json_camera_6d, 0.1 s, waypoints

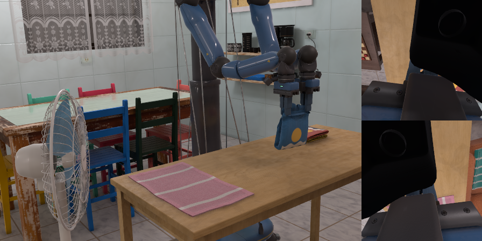R 427 -35 1587, 5 97 22, 52 17 -84, 10. L 529 -53 1646, 4 97 23, -52 -17 84, 11. Base. Camera 1348, -4 -97 -22
{"right": {"position": [0.427, -0.035, 1.587], "rotation": [0.856, -0.154, 0.494, 0.515, 0.166, -0.841], "gripper": 0.010}, "left": {"position": [0.529, -0.053, 1.646], "rotation": [-0.856, 0.153, -0.494, -0.515, -0.172, 0.840], "gripper": 0.011}, "base": [0.000, 0.000, 0.000]}

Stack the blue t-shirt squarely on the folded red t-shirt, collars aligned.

{"right": {"position": [0.428, -0.037, 1.587], "rotation": [0.856, -0.149, 0.496, 0.516, 0.175, -0.839], "gripper": 0.005}, "left": {"position": [0.529, -0.053, 1.646], "rotation": [-0.856, 0.152, -0.495, -0.516, -0.179, 0.838], "gripper": 0.005}, "base": [0.000, 0.000, 0.051]}
